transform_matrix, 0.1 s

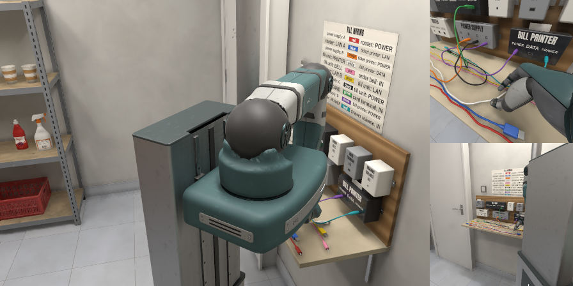R -14 453 916, -50 34 -80, 56 83 0, 13, tips 15 27 125, 15 67 125, 6 43 74. Base. Camera 341 -522 1664, -53 74 -41, 82 57 -3
matrix: -0.663 0.557 -0.500 -0.014 0.443 0.830 0.337 0.453 0.603 0.002 -0.798 0.916; gripper: 0.013; thumb: 0.015 0.027 0.125; index: 0.015 0.067 0.125; middle: 0.006 0.043 0.074
base: 0.000 0.000 0.000

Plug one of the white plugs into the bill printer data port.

matrix: -0.706 0.549 -0.447 0.010 0.455 0.836 0.307 0.439 0.542 0.014 -0.840 0.941; middle: 0.006 0.044 0.074
